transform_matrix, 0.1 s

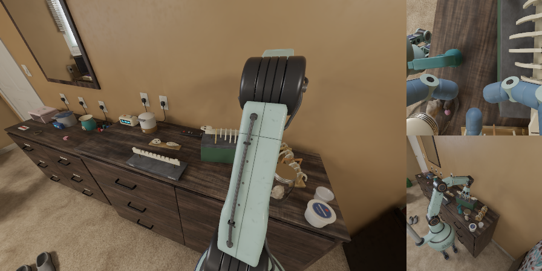R 69 -476 1204, 19 21 -96, -19 -95 -24, 27, tips 0 -27 133, 17 10 133, -17 10 133. Base. Head -64 36. Camera 8 131 1580, 36 -73 -59, -90 -44 0
matrix: 0.963 -0.190 0.193 0.069 -0.229 -0.951 0.206 -0.476 0.145 -0.242 -0.959 1.204; gripper: 0.027; thumb: 0.000 -0.027 0.133; index: 0.017 0.010 0.133; middle: -0.017 0.010 0.133
base: 0.000 0.000 0.000
head: -1.116 0.628

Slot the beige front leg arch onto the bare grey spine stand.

matrix: 0.936 -0.323 0.137 0.044 -0.343 -0.926 0.156 -0.508 0.076 -0.193 -0.978 1.203; gripper: 0.022; thumb: 0.000 -0.023 0.133; index: 0.015 0.009 0.133; middle: -0.015 0.008 0.133
